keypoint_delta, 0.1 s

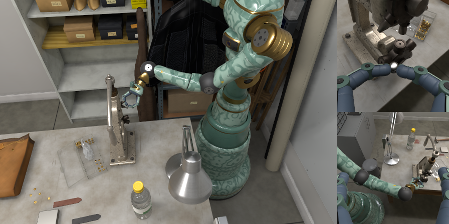R -38 270 849, 17 50 -85, -97 -5 -22, 83, tips 0 -50 96, 0 49 97. L -159 711 635, -48 49 -73, -83 0 55, 4, tips 0 8 85, 0 -7 85. Camera 832, 0 76 65, 100 -1 0

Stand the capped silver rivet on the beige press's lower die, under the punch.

R500500500500500500500500500 L488501493502501498495501503t500498499i500504498
